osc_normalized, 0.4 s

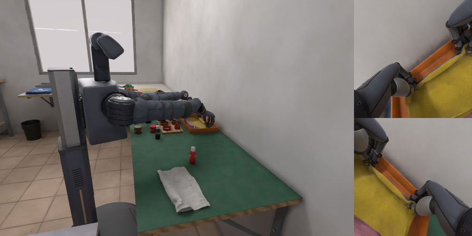R 754 31 36, 13 1 -99, 99 -7 13, 0, tips 16 40 125, 22 53 126, 3 46 125, -13 47 122, -28 49 109. L 803 199 39, 12 -7 -99, -93 35 -14, 0, tips 14 -44 124, 23 -52 126, 2 -50 125, -13 -47 122, -28 -49 109. Base. Camera -113 -931 522, 50 80 -33, 85 -52 3

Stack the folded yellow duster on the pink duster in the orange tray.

[-0.001, -0.004, -0.009, 0.000, 0.000, 0.000, 1.00, 0.000, 0.000, 0.000, 0.000, 0.000, 0.000, 0.000, 0.000, 0.000, 0.000, 0.000, 0.000, 0.000, 0.000, 0.000, 0.001, -0.002, -0.013, 0.000, 0.000, 0.000, 1.00, 0.000, 0.000, 0.000, 0.000, 0.000, 0.000, 0.000, 0.000, 0.000, 0.000, 0.000, 0.000, 0.000, 0.000, 0.000, 0.000, 0.000, 0.000]
